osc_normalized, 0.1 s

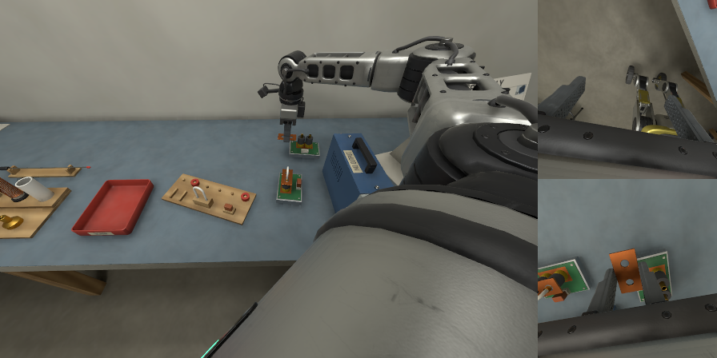R 441 -464 100, 0 0 -100, 63 -78 0, 32. L 324 291 315, 0 0 -100, 0 -100 0, 110. Base. Head -43 49. Camera 97 -54 484, 48 -45 -75, -69 -73 0

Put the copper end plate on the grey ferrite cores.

[-0.027, -0.111, 0.003, -0.004, 0.005, 0.018, 0.57, 0.000, 0.000, 0.000, 0.000, 0.000, 0.000, -1.00, 0.000, 0.000, 0.000, 0.000, 0.000]
